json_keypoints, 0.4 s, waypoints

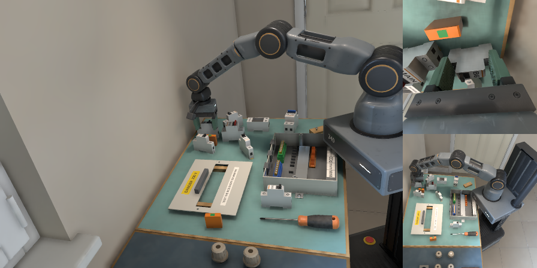R 505 -410 59, 0 -1 -100, 89 -45 0, 60. Base. Camera 670 799 703, -10 -87 -49, -97 20 -16
{"arm": {"points": [505.1, -409.5, 179.0, 468.8, -392.2, 59.1, 540.5, -428.4, 59.0]}, "base": [0.0, 0.0, 0.000]}

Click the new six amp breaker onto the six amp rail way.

{"arm": {"points": [505.1, -409.5, 178.9, 488.2, -402.0, 58.9, 521.1, -418.6, 58.9]}}
